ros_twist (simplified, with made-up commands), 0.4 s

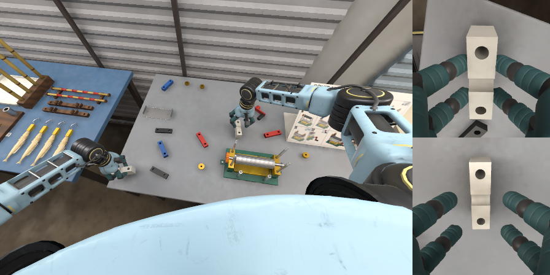R 503 -266 91, 0 0 -100, 21 98 0, 40, tips 18 -29 131, 19 27 131, -19 28 131, -19 -28 131. L 392 317 54, 0 0 -100, 100 -5 0, 17, tips 18 17 130, 19 -17 130, -19 -17 130, -19 17 130. Base. Camera 117 -13 741, 46 -10 -88, -21 -98 0

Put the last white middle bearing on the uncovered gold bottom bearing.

right_twist: {linear: {x: 0.000, y: -0.002, z: -0.088}, angular: {x: 0.00, y: 0.00, z: 0.00}}
right_gripper: {position: 0.032}
right_thumb: {thumb_x: 0.000, thumb_y: -0.006, thumb_z: 0.005}
right_index: {index_x: 0.000, index_y: 0.021, index_z: 0.007}
right_middle: {middle_x: 0.000, middle_y: 0.021, middle_z: 0.006}
right_ring: {ring_x: 0.000, ring_y: -0.021, ring_z: 0.006}
left_twist: {linear: {x: 0.072, y: -0.086, z: 0.070}, angular: {x: 0.00, y: 0.00, z: 0.00}}
left_gripper: {position: 0.003}
left_thumb: {thumb_x: 0.000, thumb_y: 0.000, thumb_z: 0.000}
left_index: {index_x: 0.000, index_y: 0.000, index_z: 0.000}
left_middle: {middle_x: 0.000, middle_y: 0.000, middle_z: 0.000}
left_ring: {ring_x: 0.000, ring_y: 0.000, ring_z: 0.000}
cmd_vel: {linear: {x: 0.000, y: 0.000}, angular: {z: 0.000}}
